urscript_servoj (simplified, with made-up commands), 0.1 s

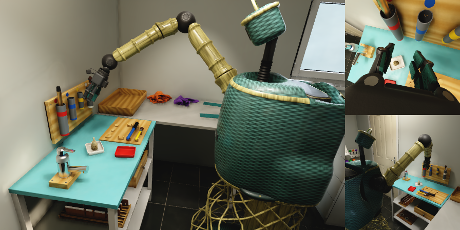R joints 142 25 19 94 -28 -27 20, 899 -232 296, 46 26 -85, -1 -96 -29, 50. Torso joints 623. Base. Camera 380 900 731, 3 -91 -40, -100 -7 7
servoj([2.4750, 0.4321, 0.3231, 1.6416, -0.4939, -0.4644, 0.3474])
rq_move(141)
set_torso([0.623])
set_base([0.000, 0.000, 0.0000])

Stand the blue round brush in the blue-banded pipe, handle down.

servoj([2.4654, 0.4992, 0.2904, 1.6632, -0.3919, -0.5668, 0.4857])
rq_move(134)
set_base([0.000, 0.000, -0.0002])
